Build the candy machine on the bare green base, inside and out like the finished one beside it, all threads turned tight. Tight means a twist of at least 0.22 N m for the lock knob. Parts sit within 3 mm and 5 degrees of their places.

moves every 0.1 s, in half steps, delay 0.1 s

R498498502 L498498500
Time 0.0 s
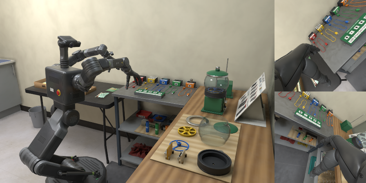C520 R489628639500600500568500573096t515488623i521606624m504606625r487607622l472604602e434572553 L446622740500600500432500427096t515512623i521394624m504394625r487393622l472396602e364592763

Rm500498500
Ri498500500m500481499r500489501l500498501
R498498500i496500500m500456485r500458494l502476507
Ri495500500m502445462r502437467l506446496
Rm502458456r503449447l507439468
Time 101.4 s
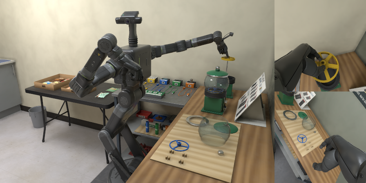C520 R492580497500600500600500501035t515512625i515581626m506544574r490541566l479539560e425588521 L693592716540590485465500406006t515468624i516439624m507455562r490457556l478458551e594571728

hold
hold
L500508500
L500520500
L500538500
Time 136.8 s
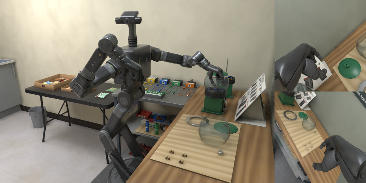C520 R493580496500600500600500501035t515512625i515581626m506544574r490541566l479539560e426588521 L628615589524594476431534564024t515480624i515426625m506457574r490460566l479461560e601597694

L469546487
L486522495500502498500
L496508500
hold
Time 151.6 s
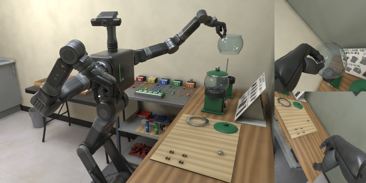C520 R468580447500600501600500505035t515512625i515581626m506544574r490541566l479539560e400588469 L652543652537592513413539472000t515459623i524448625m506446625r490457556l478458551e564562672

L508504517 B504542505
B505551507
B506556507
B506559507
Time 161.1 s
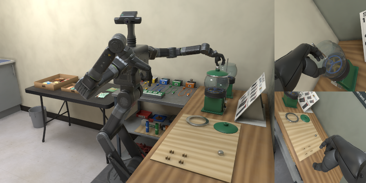C520 R503580496500600500600500510035t515512625i515581626m506544574r490541566l479539560e434588514 L677610710532594511412533466026t515474625i523432626m506433625r490459565l479460559e577587743

L492478497
L487470493500502500500
L481462488500504502500
L478462484500506502500
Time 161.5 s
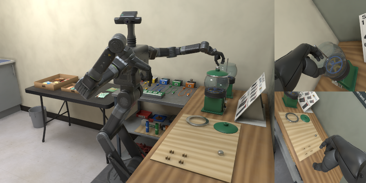C520 R503580496500600500600500510035t515512625i515581626m506544574r490541566l479539560e434588514 L675605709532594510412533467026t515474625i523432626m506433625r490459566l478461559e576586743

L480468484
L487480489500504500500
hold
hold
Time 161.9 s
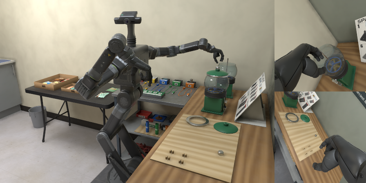C520 R503580496500600500600500510035t515512625i515581626m506544574r490541566l479539560e434588514 L672600706532594510411533470026t515474625i523432626m506433625r490459566l478461559e576584744

L500500500
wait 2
Lt500504500i500495501m500504498
Lt500516502i498482503m499516486
Lt500529501i496470501m499521469
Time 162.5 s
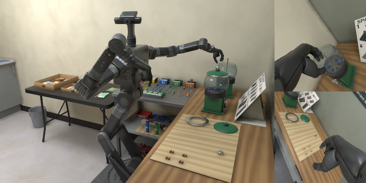C520 R503580496500600500600500510035t515512625i515581626m506544574r490541566l479539560e434588514 L671600706532594509410533470029t515476625i523430626m506435624r490459566l478461559e576584744

Lt501532498i493469497m500518458
Lt500523496i494480495m501508465
Lt500512497i496491497m501503484
Lm500501494
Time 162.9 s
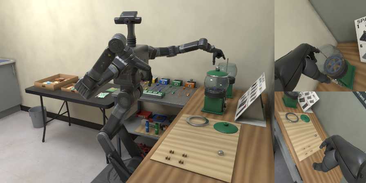C520 R503580496500600500600500510035t515512625i515581626m506544574r490541566l479539560e434588514 L671600706532594509410533470067t515509624i516398625m506457579r490459566l478461559e576584744

Lm500500497
Lm500499497
L500498498t500498501i499503501
L495494490498504502500t500492502i499508502
L486486479498508502500t500488501i500512501
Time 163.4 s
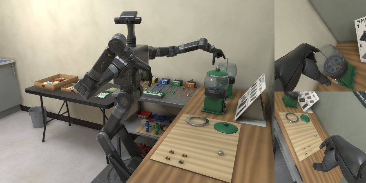C520 R503580496500600500600500510035t515512625i515581626m506544574r490541566l479539560e434588514 L671600706532594509410533470071t515512623i515395624m506457574r490459566l478461559e576584744

L473476464498514502500t500487501i500512501
L459466450498518504500i500510500
L447454431499524506500i500511500
L438450419501530508500t500497498i500510500e507484493
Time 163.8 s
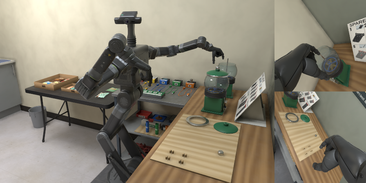C520 R503580496500600500600500510035t515512625i515581626m506544574r490541566l479539560e434588514 L666596699531595506408531477049t515497626i515410626m506457574r490459566l478461559e576583744

L436446412501532506500t500493499i500510500e511478491
L434446414501532506500t500490500i500511500e516480482
L434450412499532508500t500489500i500505500e524486474
L434450412499534508500t500489500i500506500e527484467
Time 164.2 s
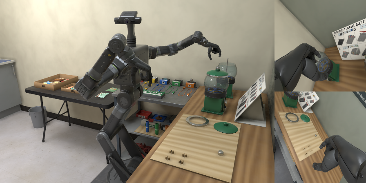C520 R503580496500600500600500510035t515512625i515581626m506544574r490541566l479539560e434588514 L654586683527596501404527497036t515490624i515423626m506457574r490459566l478461559e578580742

L433464410501534508500t500491500e527484467
L431470408501534508500t501494499i501513498m500500499r500500499l501500499
L429482406501536510500t500501500i500501500m500499500r500501500l501500500
L429490406501536508500t500498500i500502500m500499500
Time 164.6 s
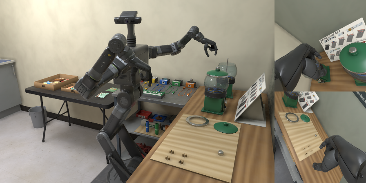C520 R503580496500600500600500510035t515512625i515581626m506544574r490541566l479539560e434588514 L639578665522597495404522519021t515479624i515430625m506457574r490460566l478461559e583577736

L431504406503536508500t500499500i500495500m500500501r500500501
L431518404503534508500t500498500i500498500
L431534408503534508500
L434546412503532506500
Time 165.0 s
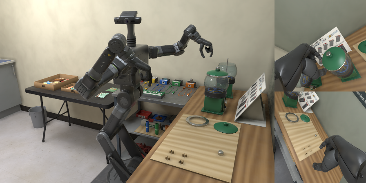C520 R502580496500600500600500510035t515512625i515581626m506544574r490541566l479539560e434588514 L625578646516599493411517542020t515478624i516430625m506456575r490460566l479461559e589577726

L438558417503530506500e518518458
L440566421503530506500
L445576429503528506500
L450584432502526504500
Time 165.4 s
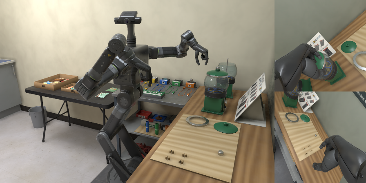C520 R503580496500600500600500510035t515512625i515581626m506544574r490541566l479539560e434588514 L612589629510599493421513560020t515478624i516429625m506456575r490460566l479461559e593581718

L452590436502524504500
L454594440502522504500
L457598446502522504500
L461602449502520504500
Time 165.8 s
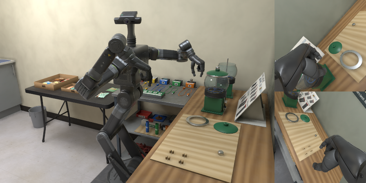C520 R503580496500600500600500510035t515512625i515581626m506544574r490541566l479539560e434588514 L601606616506600493432509573020t515478624i516429625m506456575r490460566l479461559e594590710

L466606455502518502500
L470608461502514502500
L473614466502512502500e486552481
L477616472502510502500e483554486
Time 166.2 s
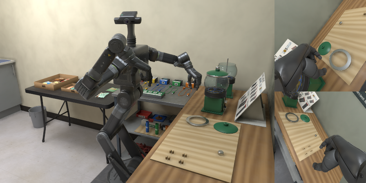C520 R503580496500600500600500510035t515512625i515581626m506544574r490541566l479539560e434588514 L594627606504600495441506581020t515478624i516429625m506456575r490460566l479461559e593601704

L484620479500508500500e477556492
L489616485500506500500
L493602493500504500500
L496584498
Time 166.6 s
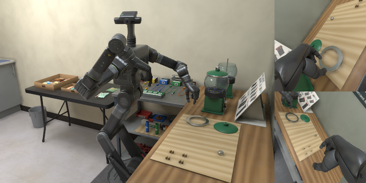C520 R503580496500600500600500510035t515512625i515581626m506544574r490541566l479539560e434588514 L590650601503600496446505584020t515478624i516429625m506456575r490460566l479461559e589612702

L498560500
L500542502
L500526502
L502514502
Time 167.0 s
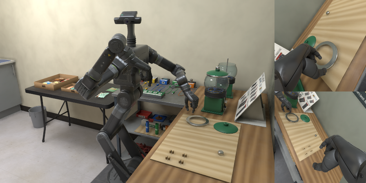C520 R503580496500600500600500510035t515512625i515581626m506544574r490541566l479539560e434588514 L589664601503600496447505585020t515478624i516429625m506456575r490460566l479461559e585618703

hold
hold
L500498502
hold
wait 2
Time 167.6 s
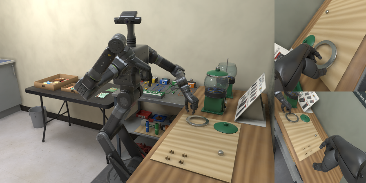C520 R503580496500600500600500510035t515512625i515581626m506544574r490541566l479539560e434588514 L590666601503600496447505585020t515478624i516429625m506456575r490460566l479461559e584619703

hold
L502500502
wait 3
L502522504498502500500
L505544506
L503548508
L502530504
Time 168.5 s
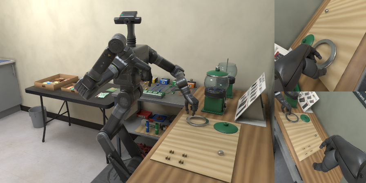C520 R503580496500600500600500510035t515512625i515581626m506544574r490541566l479539560e434588514 L590670601502600495447505585020t515478624i516429625m506456575r490460566l479461559e583621704

L500516500
L500510500
L500506502
L502506502
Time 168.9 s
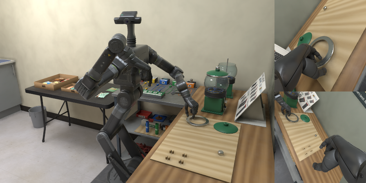C520 R503580496500600500600500510035t515512625i515581626m506544574r490541566l479539560e434588514 L590675601503600495448505585021t515478624i516429625m506456575r490460566l479461559e582623704

hold
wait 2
Lt500495500i499505500
L502506504
Li500505500
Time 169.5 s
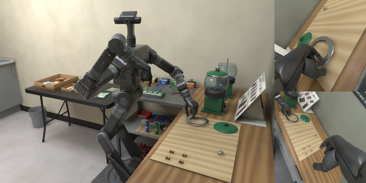C520 R502580496500600500600500510035t515512625i515581626m506544574r490541566l479539560e434588514 L590675601502600495448505585020t515478624i515430626m506456575r490460566l479461559e582623703

Lt500495500i500506500
Lt500494500i500506500
Li500506500
Lt500493500i500501500
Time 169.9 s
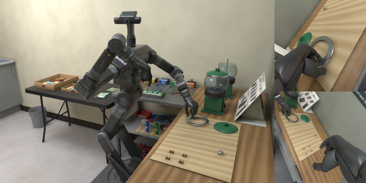C520 R502580496500600500600500510035t515512625i515581626m506544574r490541566l479539560e434588514 L590675601502600495448505585015t515477625i515436626m506457575r490460566l479461559e582623704

Lt500493499
Lt500493499
Lt500492499
Lt500498500i500502500
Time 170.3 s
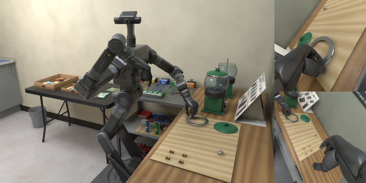C520 R502580496500600500600500510035t515512625i515581626m506544574r490541566l479539560e434588514 L590675601502600495448505585010t515471625i515438626m506456575r490460566l479461559e582623704

Lt502484495i503517494m500500498r500500498l500500499
Lt503469487i506532485m500500497r500500497l500500497
Lt506458478i509539476m500500497
Li508537478m500500497r500500497l501500497
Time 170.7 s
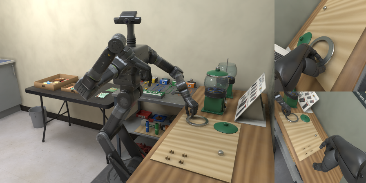C520 R502580496500600500600500510035t515512625i515581626m506544574r490541566l479539560e434588514 L590675601502600495448505585006t515469624i516441625m506456573r490460564l479461558e582623704

Li508538477m500500497r500500497l501499497
Lm500500497r500500497
Lm500500497r500500497l500500498
Lm500500497r500500497l500500498
hold
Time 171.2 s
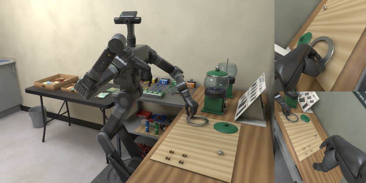C520 R502580496500600500600500510035t515512625i515581626m506544574r490541566l479539560e434588514 L590675601502600495448505585005t515468624i516441625m506456568r490460560l479460554e582623704

L502498502m500500497r500499498l500499498
L502492502e506492499
L502478502e510486499
L502462502m500499498r499499499l500499499
L500444502
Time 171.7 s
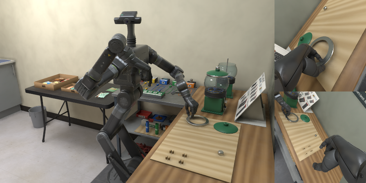C520 R503580496500600500600500510035t515512625i515581626m506544574r490541566l479539560e434588514 L590674601503600495448505585005t515467624i516440625m507456565r490459558l479459552e582622704

L500426502
L500404502t506462480i509540476m500500499r500499499
L502388502
L502380502e531444487
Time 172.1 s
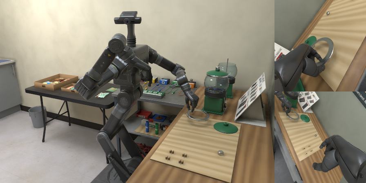C520 R503580496500600500600500510035t515512625i515581626m506544574r490541566l479539560e434588514 L590660601502600495447505585005t515467623i516439625m507455563r490458557l478459551e586617704

L500378500e533440485
L500378500e530440481
L500380502e526442479
L502380504e524436482
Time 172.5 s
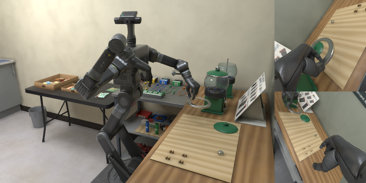C520 R503580496500600500600500510035t515512625i515581626m506544574r490541566l479539560e434588514 L590637601503600495447505585005t515467623i515439625m507455563r490458556l478459551e592606701

L504380504500498500500
L505378506
L507380509500496500500
L514380517498494498500
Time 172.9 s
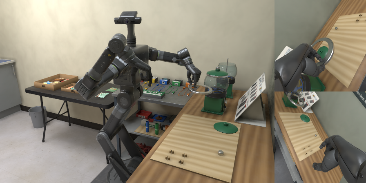C520 R503580496500600500600500510035t515512625i515581626m506544574r490541566l479539560e434588514 L591614602503600496447505585005t515467623i515439625m507455563r490458556l478459551e596593697

L518382524498490498500
L527388536500486500500
L536398547500480500500
L552420561498472500500
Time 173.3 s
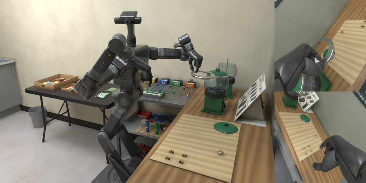C520 R503580496500600500600500510035t515512625i515581626m506544574r490541566l479539560e434588514 L594591606503600495442506581005t515467623i515439625m507455563r490458556l478459551e598581696

L563442576498466498500
L572466588498462498500
L575482593500460498500e484486568
L577492593500458498500
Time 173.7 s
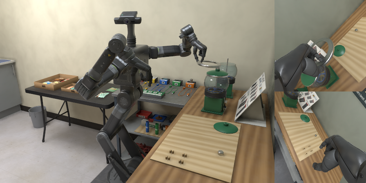C520 R503580496500600500600500510035t515512625i515581626m506544574r490541566l479539560e434588514 L606579619505600495426507567005t515467623i515439625m507455563r490458556l478459551e597574704

L577494593500458496500
L575496591500460496500
L575498593500460498500
L575498593500460498500
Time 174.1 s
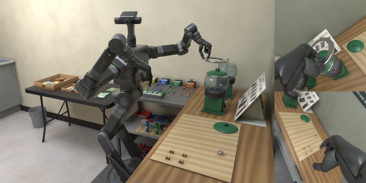C520 R503580496500600500600500510035t515512625i515581626m506544574r490541566l479539560e434588514 L621578637507600497410508544005t515467623i515439625m507455563r490458556l478459551e593573716

L577500593500458498500
L577500593500458496500
L577502593500460496500
L577502595500460496500e484496528
